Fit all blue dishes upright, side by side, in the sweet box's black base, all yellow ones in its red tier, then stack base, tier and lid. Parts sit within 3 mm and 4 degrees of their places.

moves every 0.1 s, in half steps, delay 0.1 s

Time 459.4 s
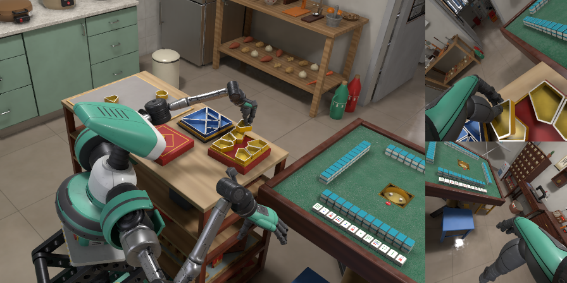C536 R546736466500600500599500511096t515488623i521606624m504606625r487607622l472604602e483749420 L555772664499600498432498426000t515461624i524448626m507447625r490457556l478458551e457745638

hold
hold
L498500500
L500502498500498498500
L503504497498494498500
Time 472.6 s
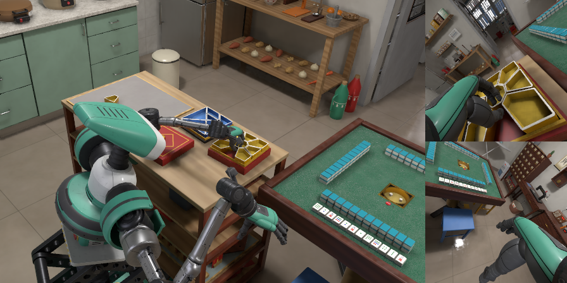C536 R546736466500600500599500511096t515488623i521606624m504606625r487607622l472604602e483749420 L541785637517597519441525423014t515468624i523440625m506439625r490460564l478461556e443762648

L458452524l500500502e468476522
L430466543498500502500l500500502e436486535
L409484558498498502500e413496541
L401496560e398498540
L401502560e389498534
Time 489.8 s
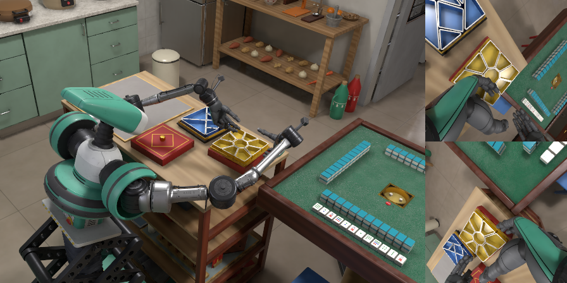C536 R562755615436526572543590505096t515488623i521606624m504606625r487607622l472604602e520748526 L535754640577526441498409458060t514491625i524416625m506416625r490460566l479461560e420753660

hold
hold
hold
hold
hold
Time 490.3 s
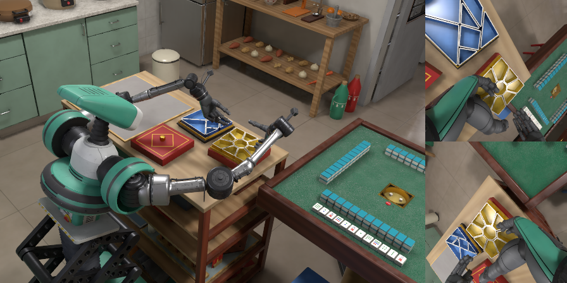C536 R557756625432526569542590508096t515488623i521606624m504606625r487607622l472604602e518748535 L528755648579526445500410457060t514491625i524416625m506416625r490460566l479461560e412753664

hold
hold
hold
hold
hold
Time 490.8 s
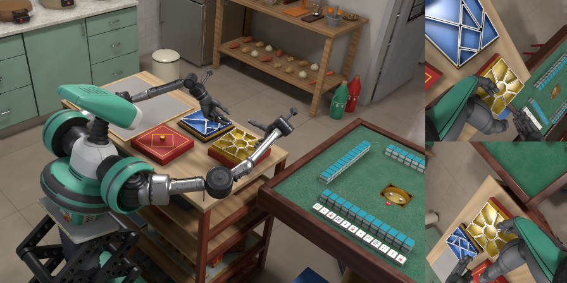C536 R556756626432526569542590507096t515488623i521606624m504606625r487607622l472604602e518748535 L528755649580526445500409458060t514491625i524416625m506416625r490460566l479461560e412753664

hold
Lt510494501i500493500m500497500
Lt539474496i501480497m500483502r500501511l500501503
Lt554450481i502454483m499459496r497484541l498496523
Lt544432463i502454477m498442482r492437552l490467543
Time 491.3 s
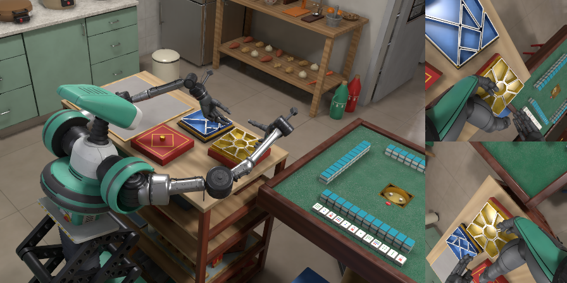C536 R556756626432526569542590507096t515488623i521606624m504606625r487607622l472604602e518748535 L528755649580526445500409458060t528484626i524408625m506411626r490461568l479461560e412753664

Lt505429454i501468480m498451476r492402524l483429531
Lt486450465m499472481r495412490l483421501
Lt483475483i501492492m500489490
Lt493493494l497480485
Lt496498500i501496496r500495495l499495495
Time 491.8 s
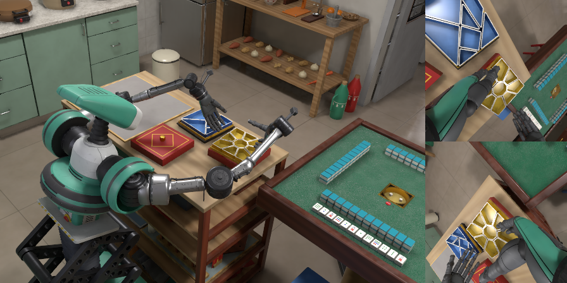C536 R556756626432526569542590507096t515488623i521606624m504606625r487607622l472604602e518748535 L528755649580526445500409458029t559398575i526361601m504348603r482360602l461382590e412753664

Rt511507502i500505498m500502500 Lt498499500
Rt543533499i502515493m500510498r499506498l499501499
Rt559563483i504530481m500524494r498514495l496506496
Rt545585463i505529479m500538483r497528485l492513489 Lt502500500
Rt501586452i504524478m500535480r496530480l490515487 Lt501500500
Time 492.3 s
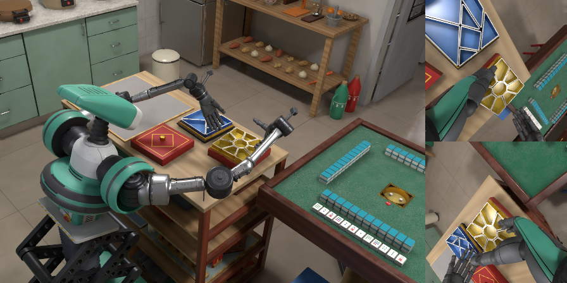C536 R556756626432526569542590507088t556516622i523621617m504618624r487613620l471604602e518748535 L528755649580526445500409458029t556396575i527357597m505347602r482355597l460377585e412753664

Rt484556466m501517488l492513487 Lt498499500
Rt481528483i501505493m501508491r498511489l495507492 Lt494498500
Rt492509494l498505494 Lt495498500
Rt494504498i500500499m500504496 Lt499500500
R494504510500498500500i500500499 L499500504t503501500
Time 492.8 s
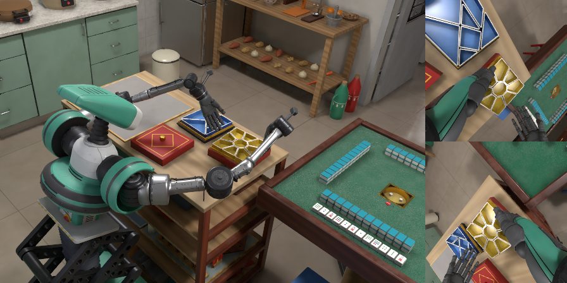C536 R556756626432526569542590507029t559602575i526641600m505652603r483644598l461618591e518748535 L528755649580526445500409458028t553395575i527357597m505347602r482355597l460377585e412753664

R490510521500496500500i500500499l499503496 L500502510
R490522521i501504495 L500516510
R494536512 L501534504
R497554503 L502552498502500500500
R498564500 L503564495
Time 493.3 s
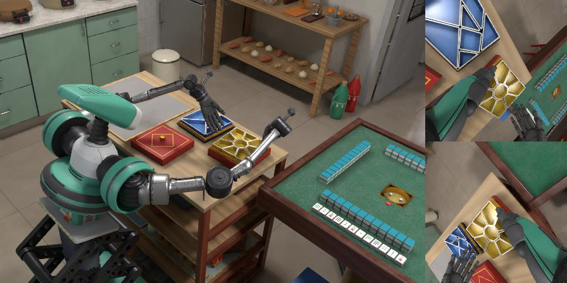C536 R554760629431526568542590508028t555604574i527640602m505654602r482645597l461619590e518750537 L528758651579526445500409458029t556396575i527357597m505347602r482355597l460377585e411755665

R498562500i500503496 L503562497
R497550503 L504552499
R497534503 L503534497
R493520504 L505520493
R487508507i500503496 L508508490
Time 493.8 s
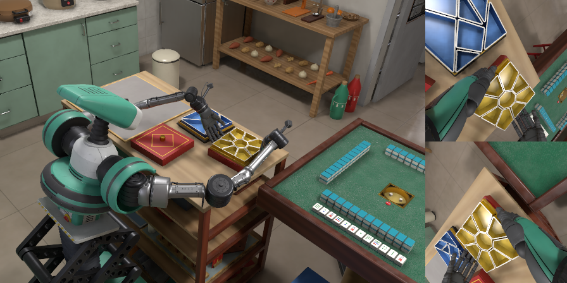C536 R554774630431526568542590508028t555604574i527641601m505654602r482645597l461619590e519756533 L529772650580526445500410457029t556396575i527357597m505347602r482355597l460377585e410763665

R482502512i500503496m500501499 L513502487
R476502520i500502496 L521500483
R471502525i500501497m499499501 L526500478m500501501
R473504525i500500499m498497503l499502497 L524500478m500503504
R476504522i499497502l499502498 Li500503503m500505506r501503504
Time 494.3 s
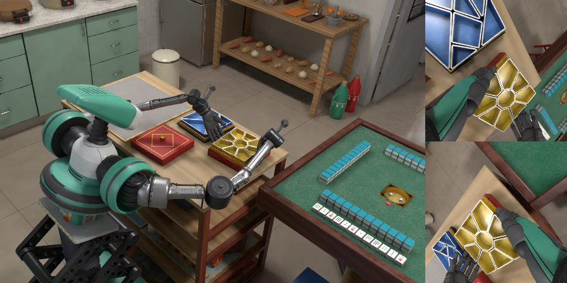C536 R551775631433529569545589506032t555604574i527645595m505657598r482647595l461621587e519757532 L532773647580528447502410456033t556396575i527354593m504342597r482352594l460377585e413762662

Ri499496503m498495506r500498503l499501498 Li500503504
R481502517i499496503m498495506l499501498 Lm500507509r501505506
Ri500497501r500497504l499501498 Li500504505m500506508r501505507
R483494516i500496502m498494507r500495506l499501498 L511490487i500505506m500507508r501506507e498500500
R483482516i500497500l499501498 L511480487i500506507m500508509r501507508l500502501
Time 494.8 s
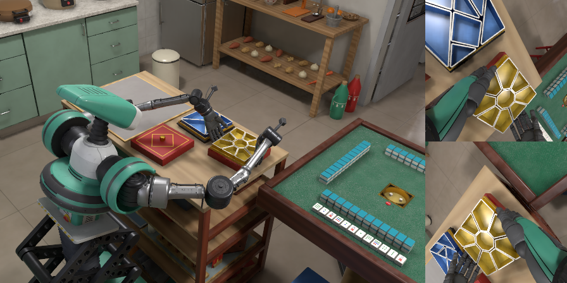C536 R550775632434531568547588504033t555604574i527647593m505658596r482648593l460623585e519756532 L533773647579531448504411454034t556396575i527353592m504342596r482351593l460376584e415761661

R483460514i500495503m498493508r500494507l499500498 L511458487m500509510r501506507
R480438513i500497504r501493508l500501497 L507438484i501506507r501508509
R472418521i500497505m500492510l500501497 L500418490i501506508m500509510r501508509l500501501
R463410533508498506500i501496506m500491511r502492509l500502496 L490412502493504489500i500506508m500509511r501509510l500499500
R446430558507498505500i501495507m500490512l500502496 L474432529493506487500i500507509m500510511r501509510l500499500
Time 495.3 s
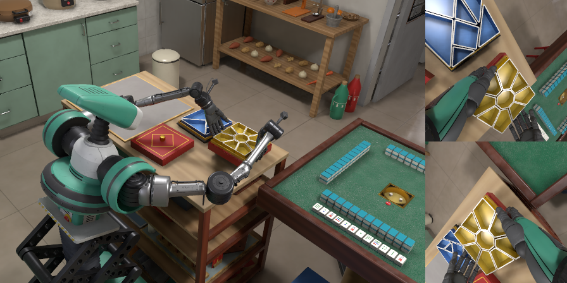C536 R550766633433530568545589504034t555604574i526647590m503658595r481649592l459624584e518752535 L533764648579531448504411454033t556396575i527354593m504343597r482352594l460377584e415755661

R427462583509500504500i501495508m501489513r502492510l500503495 L455464553493508487500i500508510m500510512r501509510l500501502
R414484598509500504500i501494508m501488513r503492510l500503494 L444488568491510488500i500507509m500512513r501509510e444518544
R410490601509500504500i501493509m501487514r503491511l500503494 L443492573493510487500m500512513r501510511l500501501
R410488599509500504500m501487515r503489512l500501498 L444492570493510487500i500508509m500514514r501510511
R410488599509500504500i501492510m501487515r503489512l500500501 L443494566493512487500i499509509m500514514r501510510
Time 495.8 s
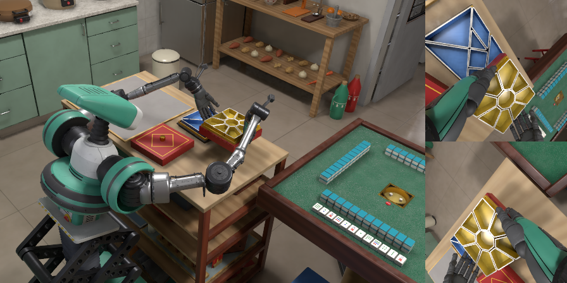C536 R537758650437533570548588502033t555604574i527647592m504657596r481648593l460626582e517749544 L519756666579529446501411454031t556396575i527356596m504345599r482354596l460377586e405753669

R410490599509500504500m501486515r503489513e482492557 L443496566493512487500i499507507r501510510
R408492601509500504500m501484517r503487513 L445494566493512485500m500513513
R409490597511500504500m501483517r503487514l500498502 L448494561491512486500i499506505
R412490592512500506500i500492509m501482517r503486513l500498503 L455494555491512486500i499506505r501507507
R422492580512498506500m501482517r503487512 L464496541491512486500i499505505
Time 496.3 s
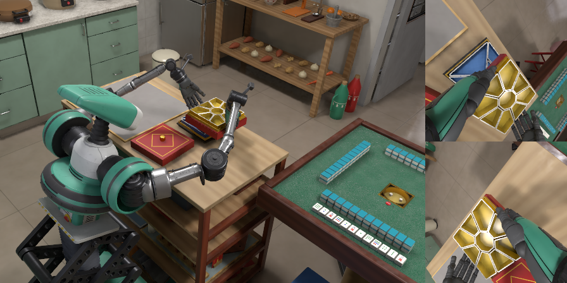C536 R520757671442535573551586499031t555604574i527645595m504655599r482646596l460625583e512745557 L502756688577528443497411454029t556396575i527358599m504347602r483357599l460377585e392756675

R430494570512498506500 L474496531i499505504r500506506
R443496554i500493507m501483516l500500499 L485500514491510488500i499505503
R452498542i499493507l500501498 L494500501491510488500i500504502e494506501
R464498529m501483516r503488511 L506498488i500503502r501506506
Rl500501499 Li500505503
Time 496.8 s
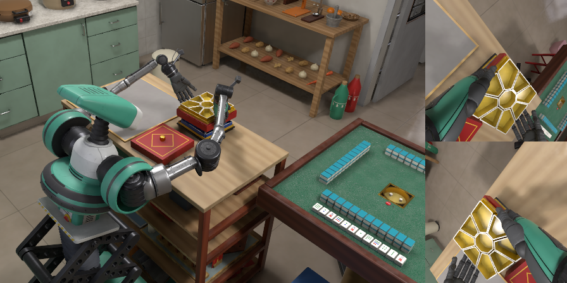C536 R510758683444536575553585498029t555604574i528642598m505653602r483644598l460622586e507744567 L492758701576527440495411454030t556396575i526356596m504346601r482356598l460377585e387757677

Rr502488511l500501498 Li500507505m501514514
Rr502490510l500501499 Li500507506m501515515
Rl500501498 L515492476i500505505m501516516
Ri498495505m500484514 Li500505506r502508509
Ri498496505 Lm501517516
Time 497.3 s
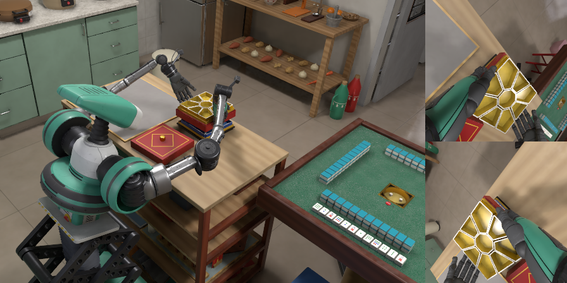C536 R510759684445536575553585498029t555604574i527642598m505653602r483644598l460622586e506744568 L492758702576527440495411454031t556396575i527357594m504344599r482354596l460377585e387756677

Rr502490510 Li500505507m501517517
Ri498496504l499502498 Lm501518517
Ri499496504 Li500506507m501518517
Rr503491510 Li500506507m501519518
R472496511512498506500i499497504l500502498 L515496474493510485500i500506507
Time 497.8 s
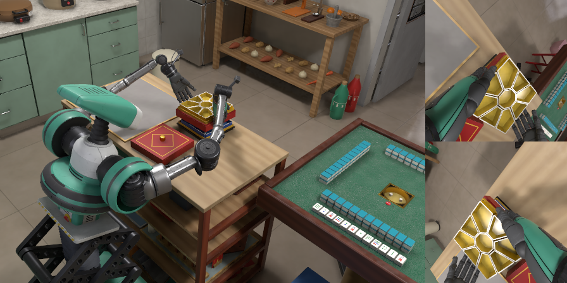C536 R510759684444536575553585498029t555604574i527642598m504653602r482644598l460623586e506744568 L491758702576526440495411454031t556396575i527356595m504345600r482354597l460377585e387756677

R466500506515500501500r503491509 L512502471496514481500i500508509m501519518
R464504504515500501500i499496504 L510508471i500507508m501519518
R469506509i499494506r503490510 L512508473493510485500m501520518r501507507
R474512512i499495505m501484515r503491509 L515510474m501519517
R475516514i499497503r503491508 L515514476i499506507
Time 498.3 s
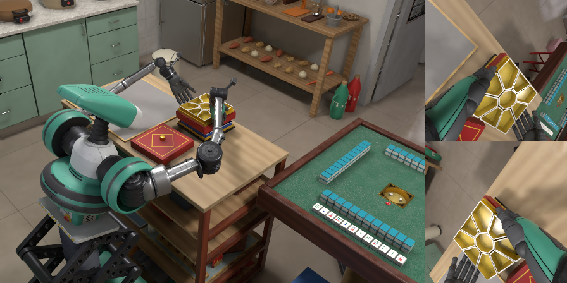C536 R508761683449537578556583497029t555604574i527643597m504653602r482645598l460624585e509745564 L491760701575525438490413452030t556396575i527357597m505346601r483355598l460377585e384759677

R475516514 L515514476m501519517
R475514514 L515514476
R475510514r503490510 L515510474i499505506m501519517
R476506514m502483516 L515506474i499505505
R481502515 L519500475i499506507
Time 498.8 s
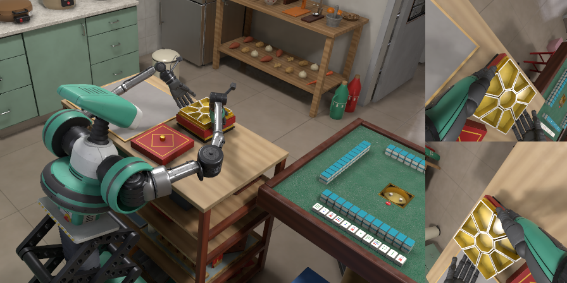C536 R508767683449537578556583497030t555604574i527644596m504654601r482645597l460624585e510747563 L491766701575525438490413452030t556396575i527357597m505346602r483356598l460377585e383762677

R485498514i499496505m502482516 L523496474i498507508m501520517
R487496513510492510500 L527496473i499506506r500505505
R489498513511494514500i499495505m501482516 L529496473490508494500i499505505
R489502513512494516500i499497503r502490510 L531496472491508496500i499508508
R487504513512494516500i499497503 L529496473491508496500i499505505
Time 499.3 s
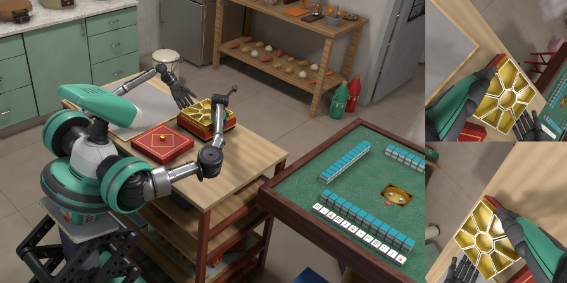C536 R510769683448536577555584497030t555604574i527643597m504654602r483645597l460624585e510749564 L492768701575526439491413452029t556396575i527357597m504346602r482356598l460377585e385762677

R483504514512494516500i499496504 L524500472491510496500i500504504
R479504515i499496504 L518502473488510494500r501504505
R475500514 L517500474i500505504
R475494514512494509500 Lr501505505
Li499505505r501504504
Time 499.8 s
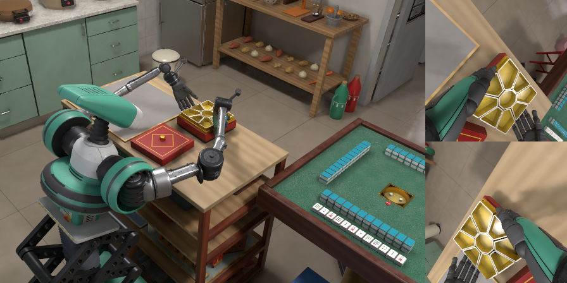C536 R511771683447534578550586497029t555604574i527643597m505653602r483644598l460624585e510751563 L494769701573530438495412452030t556396575i527356596m505346601r482355598l460377585e388760676

Li499504505
Rr502491509 Lr500504504
R483494506 L507494484m500521518
R496492493i498497503r501491509 L496494499i499505506
R504492483i498497503 L488494509
R510488479i499500500m500485513r501494506 L484490512i499503503m501519515r500503503
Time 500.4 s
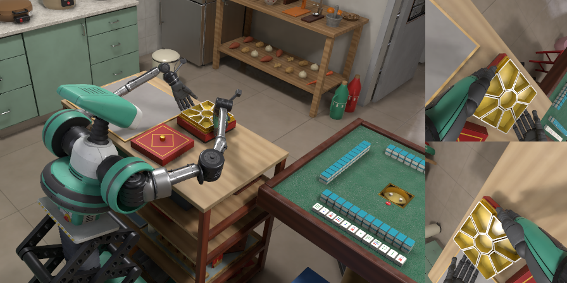C536 R512771681446532578549587498027t555604574i526641599m505651605r483642601l460624585e511751562 L493770702572529437494412453027t556396575i527359599m504349604r482358600l460377585e388761676

R512466479i501503497m500489510r501495505 L482468512i500498498m501517513r500497497
R510436481m500490508r499503497 L482436512i501496496r500496496
R511408483i501503497m500494505r499507493 L486410509i501496495
R509398486m500502498 L488400509m500496497
R506424490m499512490r499506494 L491424506m500485489
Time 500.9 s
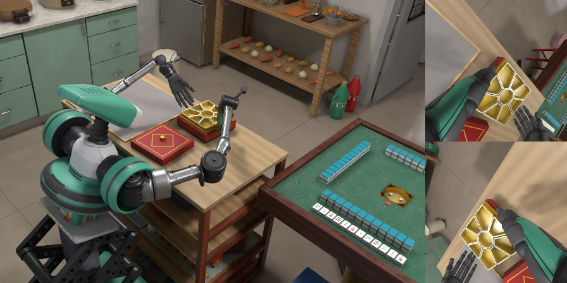C536 R515760676444528578547588503021t555604574i526643597m505636618r483639603l460624585e512748558 L489759706572524435490411456018t556396575i527358598m505368620r483356598l460377585e389756676

R503464495m499513489 L497464503m500484488
R500494500m499510491 Lm500490491
Rm500507493 Lm500492492
hold
L498496498
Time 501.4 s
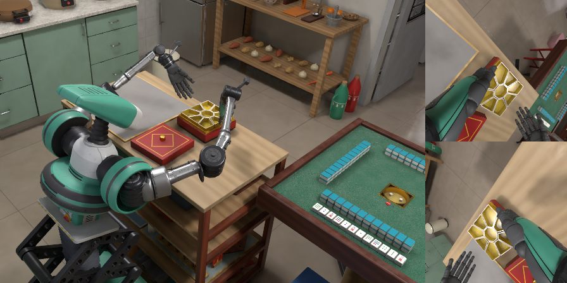C536 R516750675443527578547588503029t555604574i526644596m504651605r482645597l460624585e511744559 L488749707572524435490411457027t556396575i527357597m505351606r483356598l460377585e392750675

hold
R498498500
hold
hold
hold
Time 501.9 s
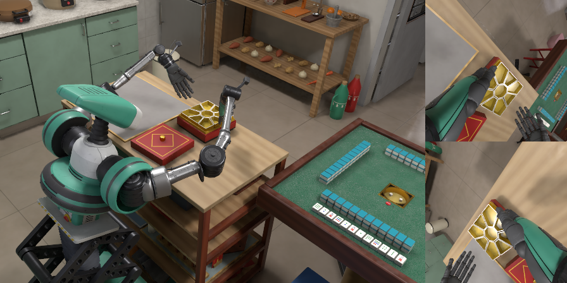C536 R516750675443527578547588503030t555604574i526644596m504654602r482645597l460624585e511744559 L488749707572523435490411456029t556396575i527357597m505347602r483356598l460377585e391750675

Lt501500500i500500501
Lt514512507i499506508m500503504r500503503
Lt522538524i498517517m500516513r501527518l501512510
Lt509568541i498526521m501528519r504578515l508549519
Lt471588544i498526518m501539518r507597477l516578496
Lt441582527i499520511m501528510r506571450l516567467
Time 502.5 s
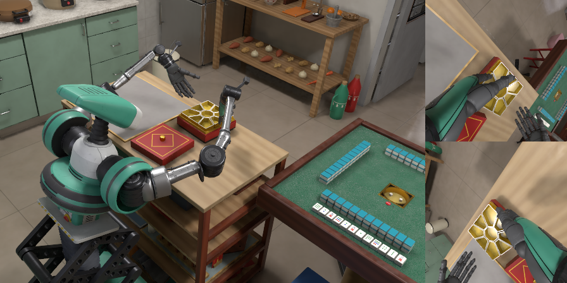C536 R516750675443527578547588503030t555604574i526644596m504654602r482645597l460624585e511744559 L488749707572523435490411457056t575444606i525377616m505368619r485410619l464409603e391750675

Lt448551509i499513506m501519503r504528455l518532457
Lt471526498m501507501l508505477
Lt489509497m500503500r500500495l500501492
Lr500500497l501500497
R503496485497496497500 L496496491505502505500t498491501i500510501m500506500l500500497
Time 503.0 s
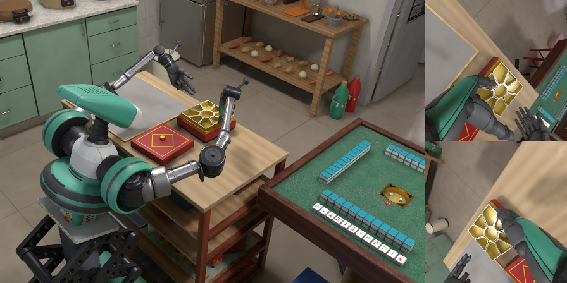C536 R516750675443527578547588503030t555604574i526644596m504654602r482645597l460624585e511744559 L488749707572524435490411456096t516511623i524394624m506393625r490460567l478461562e391750675

R507494459490492494500 L489494478513508513500t499485501i500515501m500511500r500500499
R511488434485486489500 L481496461521514520500t500484501i500514501m500512500e482484502
R515484414482482486500 L473506447528518524500t500488500i500512500m500512500e481488508
R516484402479478482500 L469516437533520529500t500487500i500513500m500512500e479494507
R517484396479476480500 L468520433538522530500t500485500i500512500m500512500
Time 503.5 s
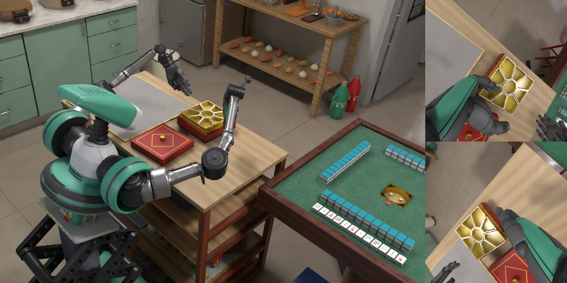C536 R518748661439540568554584499030t555604574i526644596m504654602r482645597l460624585e513742553 L483750698560545434498418443068t515493624i524413625m506408625r490460566l478461559e389747676

R516484392479476478500 L468522431540524530500t500487500i500512500m500512500
R516484390479476478500 L468526431541524527500t500497500i500505500m500512500
R516484392478476476500 L469526429541524527500t500498500i500505500m500505500
R516484392480476476500 L469526429543524525500t500498500m500505500e480480503
R516484392482476475500 L469526427544524523500t500499500m500501500e476464501
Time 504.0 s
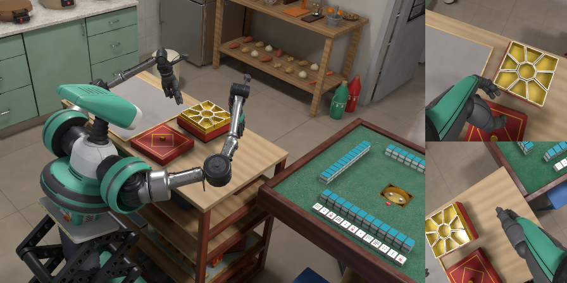C536 R523745632438563546570571497030t555604574i526644596m504654602r482645597l460624585e516737539 L474758681532579447501444417041t515481624i524426625m506424625r490460566l478461559e384747677

R516484390482474475500 L465526428546524520500t500493499i500504499m500504499r500500498l501499499e475458500
R514484390484474473500 L465526428545524518500t500499500i500501500m500501500r500500501l501500500e480450494
R514484390485476473500e491484426 L467528428545524516500t500494499i500503499m500504499r500500499l500500499e486446491
R514484390485476473500e488486423 L467534428544524514500t500502500i500498500m500501500r500500501l500500501e495446489
R516488390485476473500e487498425 L467542430544522512500e504450483
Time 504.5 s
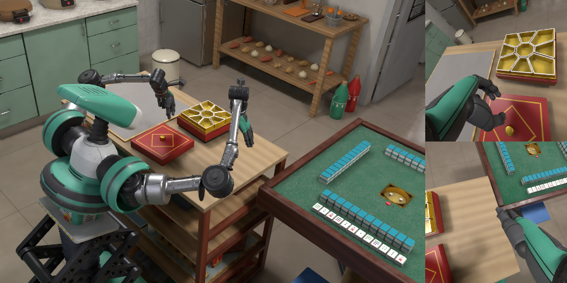C536 R528742603448582524585553505030t555604574i526644596m504654602r482645597l460624585e516735521 L464767663509598480487482403032t515476624i524430625m506428625r490460565l479461559e378736676

R516484392487476472500e485506425 L474544438539518509500i500498501e508450482
R514486392489476472500e483514426 L479554454530514507500e515470486
R512486393491478471500 L485544471519510504500e517490492
R512486393493478471500 L493522487
R512486391493476471500
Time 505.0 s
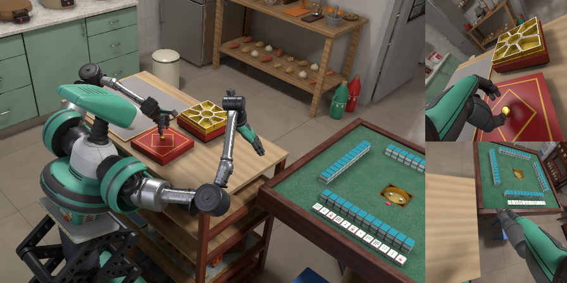C536 R533739575467594508593531520030t555604574i526644596m504654602r482645597l460624585e512737502 L458778652502600507475508404035t515479624i524428626m506428625r490460566l479461560e380727673

R513488388493476471500 L500500500
R514488392495478470500
R513492396498478472500
R510500408499480476500
R507512424499484480500
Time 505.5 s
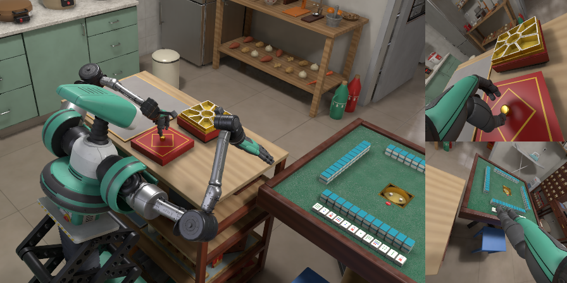C536 R538737547492600500592507538030t555604574i526644596m504654602r482645597l460624585e502746482 L458779652502600507475507404035t515479624i524428626m506428625r490460566l479461560e380727673

R505516452499490486500
R503510479
R501502496
hold
hold
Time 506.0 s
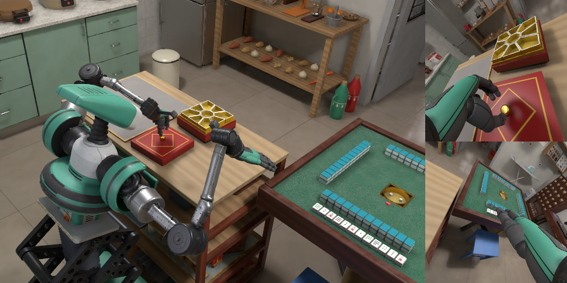C536 R539739538500600499590500544030t555604574i526644596m504654602r482645597l460624585e494752473 L458779652502600507475507404035t515479624i524428626m506428625r490460566l479461560e380727673

hold
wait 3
R500500500 L499518496
L500536492500498502500
L500544492
L501538496
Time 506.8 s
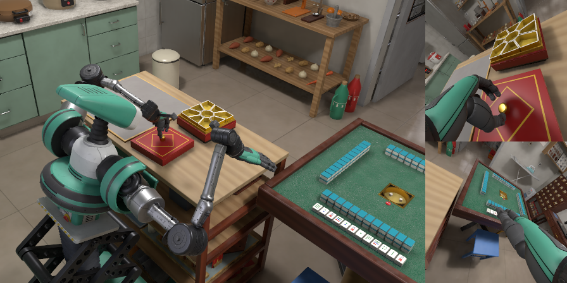C536 R539739538500600499590500544030t555604574i526644596m504654602r482645597l460624585e494752473 L458782651502600507475507403035t515479624i524428626m506428625r490460566l479461560e382728674

L500524500
L498508500
hold
Lt500498501i500504500m500502501
Lt500496501i500506500m500504501
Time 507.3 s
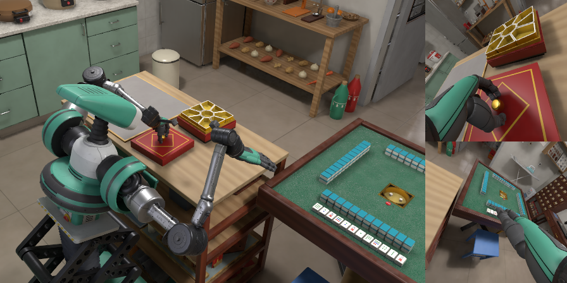C536 R539739538500600499590500544030t555604574i526644596m504654602r482645597l460624585e494752474 L458788651501600507475507403036t515479624i524428626m506428625r490460566l479461560e383731674

Lt500495500i500506500m500505500
Lt500494500i500506500m500506500
Lt500494500i500506500m500506500
Lt500495500i500506500m500505500
Lt500495500m500500499
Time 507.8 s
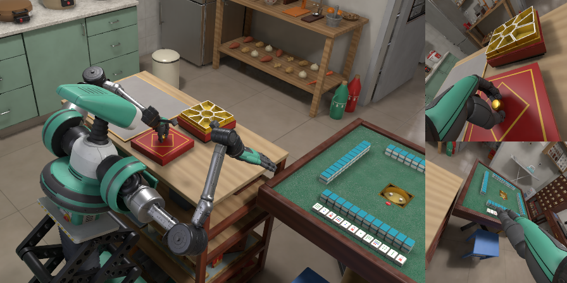C536 R539739538500600499590500544030t555604574i526644596m504654602r482645597l460624585e494752474 L458787651501600507475507403022t515473625i524436626m506435626r490460566l479461560e383731674

Lt500494498i499504498m500504498
Lt501484495i498509497m500509497r500500498l500500498
Lt502475491i498513495m499514495r500500497
Lt502480493i498511496m500511496l501500497
Lr500500497
L500496500i498510497m500510496r500500497l501499497
L500488498t502480493
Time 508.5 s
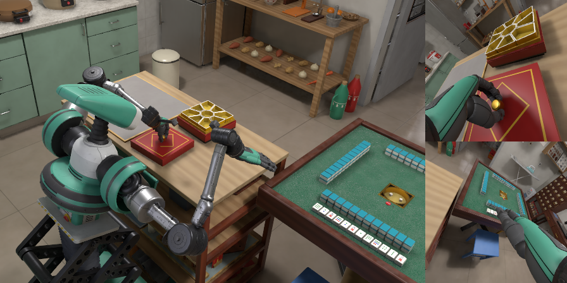C536 R539739538500600499590500544030t555604574i526644596m504654602r482645597l460624585e494752474 L458788651501600507475507403017t515470624i524439625m507436625r490460563l479461557e383731674

L500476498r500500497l500500498
L500458500t502477492i498512496m499512495l500500498e490470492
L498438500t503474490i498513495m499513494r500499497l500500498e484448483
L500418498t503473490i498514495m499514494l500499498e480448484
L502408502l500499498e481448480
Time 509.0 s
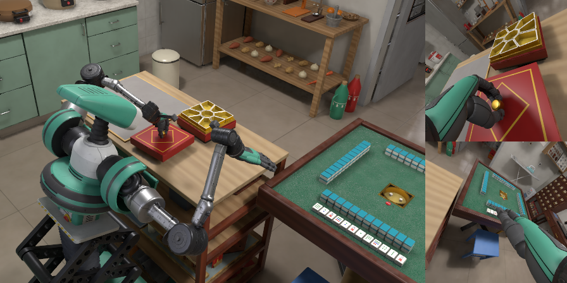C536 R539739538500600499590500544030t555604574i526644596m504654602r482645597l460624585e495752474 L458780651501600507475507403017t515470624i524439626m506437625r490460559l479460553e381725672

L518414516500502500500r499499498e488450476
L538428532t503473489l500499499e503464479
L558456548500504502500e524490488
L574484561499506504500r500498499e537502491
L579498568
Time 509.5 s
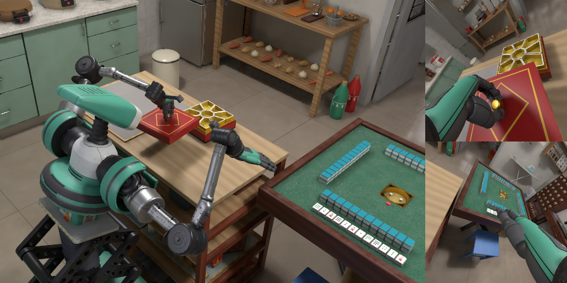C536 R539739538500600499590500544030t555604574i526644596m504654602r482645597l460624585e494752474 L465761657501600507474507404016t516469624i524440625m505437625r490458556l478458551e381716667

L579498568500504502500
L579498566502506502500
L578498564502506502500
L579498566502506502500
L579498566
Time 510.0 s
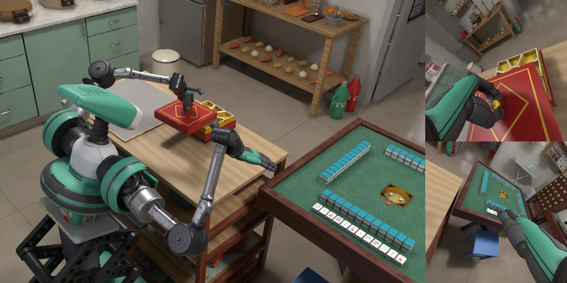C536 R539739538500600499590500544030t555604574i526644596m504654602r482645597l460624585e495752474 L485761674497600506469505405016t516469624i524440625m505437625r490457556l478458551e395719665

L574498563502504500500
L568500556502504500500
L558500546502504502500
L546502539502504502500
L533502527t501474490i497513495
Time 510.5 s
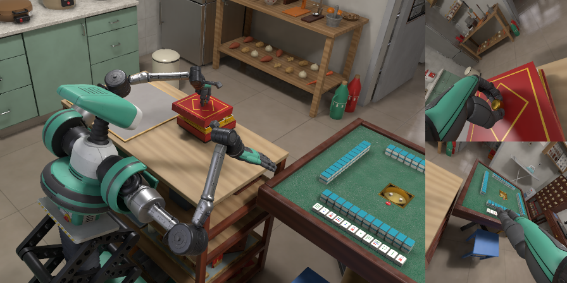C536 R539739538500600499590500544030t555604574i526644596m504654602r482645597l460624585e495752474 L504761689495600506465504406016t516469624i524440625m505437625r490457556l478458551e412726657

L522504517
L512502508
hold
hold
hold
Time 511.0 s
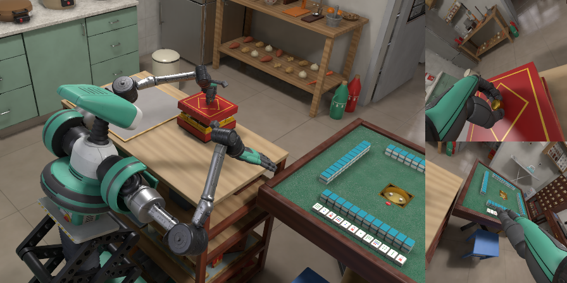C536 R539739538500600499590500544030t555604574i526644596m504654602r482645597l460624585e495752474 L509762694495600507464504407016t515469624i524440625m505437625r490457556l478458551e419729652

hold
hold
L498498500
hold
L498496500
hold
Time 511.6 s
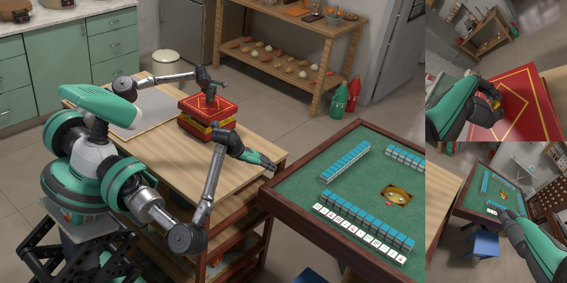C536 R539739538500600499590500544030t555604574i526644596m504654602r482645597l460624585e495752474 L509763694495600507464505407016t515469624i524440625m505437625r490457556l478458551e419729652

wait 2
L500500500500506500500
L502502500500510502500
L502502500500512502500
L503502497500512500500
L502508500
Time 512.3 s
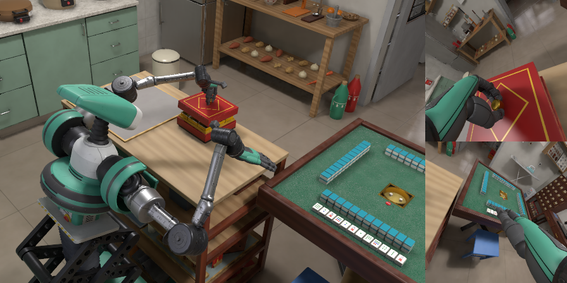C536 R539739538500600499590500544030t555604574i526644596m504654602r482645597l460624585e495752474 L510763694495600507459505409016t515469624i524440625m505437625r490457556l478458551e418729653

L500512500t500474490
L498518500e497500505
L498520500
L500520498
L500518498
